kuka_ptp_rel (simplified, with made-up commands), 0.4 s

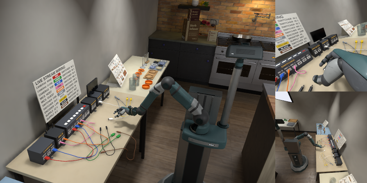R joints 96 45 107 -40 72, 29 -684 961, 50 -73 -47, -82 -57 0, 21, tips 15 22 124, 15 73 125, 6 43 74. Torso joints 647. Base. Camera 1465 -29 2043, -84 -27 -48, -32 95 3

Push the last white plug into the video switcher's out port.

PTP_REL {A1 6.33, A2 7.33, A3 -6.04, A4 -0.33, A5 -0.46}
GRIP(21.5)
